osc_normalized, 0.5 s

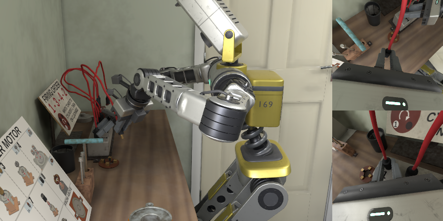R 514 12 886, 61 59 -53, 70 -72 0, 21. L 387 209 981, 45 -40 -80, -66 -75 0, 14. Base. Camera 178 1226 1351, 7 -95 -29, -100 -7 0

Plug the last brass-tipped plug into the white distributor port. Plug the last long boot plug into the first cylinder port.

[0.000, 0.001, 0.019, 0.000, -0.002, -0.010, 0.35, 0.000, 0.000, 0.000, 0.000, 0.000, 0.000, 1.00, 0.000, 0.000, 0.000]
